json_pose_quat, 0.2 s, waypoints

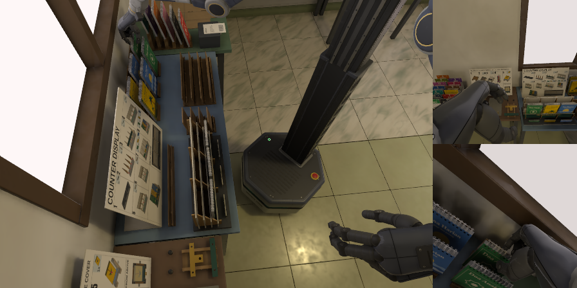R 371 -743 963, -5 4 -100, 78 -62 -6, 9, tips 15 30 124, 15 64 126, 6 43 74, -10 40 66, -22 39 59. L 531 306 1286, -13 -55 -83, -93 35 -9, 57, tips 15 -11 124, 24 -82 125, 6 -83 125, -10 -40 66, -22 -39 60. Base. Camera 768 221 1750, -33 -36 -87, -72 69 -1
{"right": {"position": [0.371, -0.743, 0.963], "rotation": [0.028, -0.899, -0.436, 0.012], "gripper": 0.009, "thumb": [0.015, 0.030, 0.124], "index": [0.015, 0.064, 0.126], "middle": [0.006, 0.043, 0.074], "ring": [-0.010, 0.040, 0.066], "little": [-0.022, 0.039, 0.059]}, "left": {"position": [0.531, 0.306, 1.286], "rotation": [0.215, 0.536, -0.791, 0.201], "gripper": 0.057, "thumb": [0.015, -0.011, 0.124], "index": [0.024, -0.082, 0.125], "middle": [0.006, -0.083, 0.125], "ring": [-0.010, -0.040, 0.066], "little": [-0.022, -0.039, 0.060]}, "base": [0.000, 0.000, 0.000]}

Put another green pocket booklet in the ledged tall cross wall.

{"right": {"gripper": 0.002, "thumb": [0.014, 0.034, 0.124], "index": [0.016, 0.057, 0.126], "little": [-0.021, 0.038, 0.059]}, "left": {"little": [-0.021, -0.039, 0.060]}}
